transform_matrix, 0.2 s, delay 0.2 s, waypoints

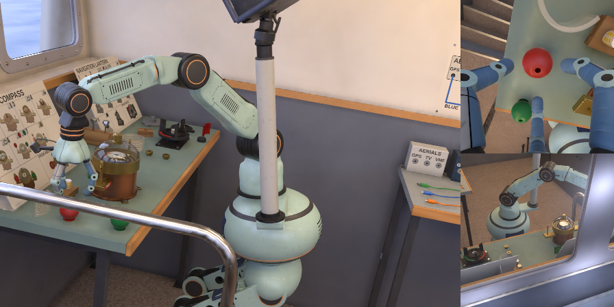R 410 446 86, -1 -1 -100, -19 -98 2, 67, tips 0 -42 146, 36 21 147, -36 21 147. Base. Camera -156 1720 705, 11 -94 -32, -98 -17 14
matrix: 0.982 -0.190 -0.008 0.410 -0.190 -0.982 -0.014 0.446 -0.005 0.015 -1.000 0.086; gripper: 0.067; thumb: 0.000 -0.042 0.146; index: 0.036 0.021 0.147; middle: -0.036 0.021 0.147
base: 0.000 0.000 0.000

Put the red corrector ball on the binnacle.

matrix: 0.982 -0.190 -0.008 0.409 -0.190 -0.982 -0.013 0.445 -0.005 0.014 -1.000 0.053; thumb: 0.000 -0.041 0.147; middle: -0.035 0.021 0.147
